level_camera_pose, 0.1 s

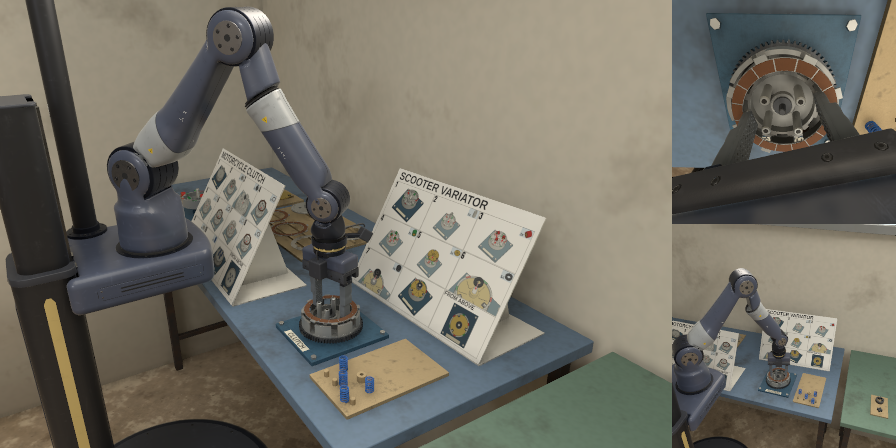R -24 571 996, 0 100 1, 74 1 -67, 65. Base. Camera 639, -1 37 93, 100 2 0
R494643499500600501574501433065 B500500500

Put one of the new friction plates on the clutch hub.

R494643499500600500574500433069
